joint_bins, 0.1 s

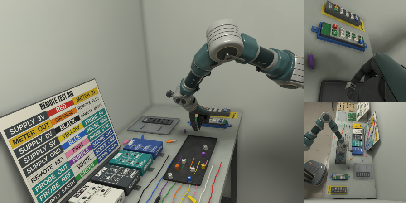R joints 120 19 118 113 20 45 -68, 143 -518 68, -1 -4 -100, -98 18 1, 1, tips 15 34 124, 16 57 125, 6 44 67, -10 40 59, -21 40 54. Torso joints 631. Base. Camera 1039 26 561, -70 -63 -32, -64 76 -10

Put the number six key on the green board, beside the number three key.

133 132 120 138 123 109 117 0 128 128 128 128 128 128 128 128 127 128 128 128 128 128 128 128 128 128 128
